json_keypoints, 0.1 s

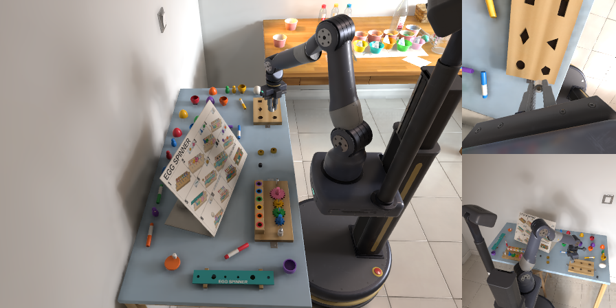R 328 -318 90, 0 0 -100, -86 -51 0, 16. Base. Camera 407 874 957, 8 -71 -70, -100 -6 -5
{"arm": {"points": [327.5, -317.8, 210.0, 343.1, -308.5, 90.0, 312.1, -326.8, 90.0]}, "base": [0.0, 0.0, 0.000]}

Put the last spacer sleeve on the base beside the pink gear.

{"arm": {"points": [326.2, -259.0, 210.7, 335.1, -253.2, 90.7, 317.8, -263.4, 90.6]}, "base": [0.1, -0.1, 0.000]}
